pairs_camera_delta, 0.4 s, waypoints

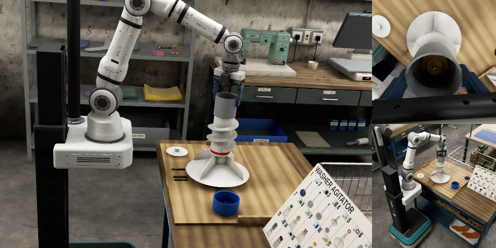R 155 -91 1789, -8 92 38, 86 26 -44, 85. Base. Camera 917, 9 -92 -37

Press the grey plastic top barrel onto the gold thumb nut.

position x=+0 y=+0 z=+0 rotation rx=-0.2 ry=+0.7 rz=+0.6 grip=+10 | base forward=+1 left=+0 turn_left=+0.0
